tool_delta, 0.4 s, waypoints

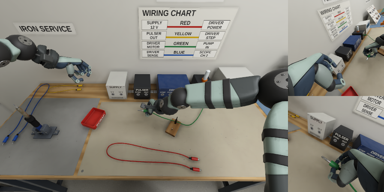R 12 511 388, -44 90 -4, 7 8 99, 4, tips 15 27 90, 15 49 91, 5 38 53, -9 36 46. L -235 312 405, 40 90 -19, -43 1 -90, 12, tips 14 -22 91, 14 -56 92, 6 -37 63, -8 -34 56. Base. Head 0 45. Camera 570, 0 71 70, 100 0 0

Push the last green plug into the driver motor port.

R438520451489505548496t501507497i501493496m500500500r500499501 L500500500500500500501t500501500i500500500m500500500r500500500
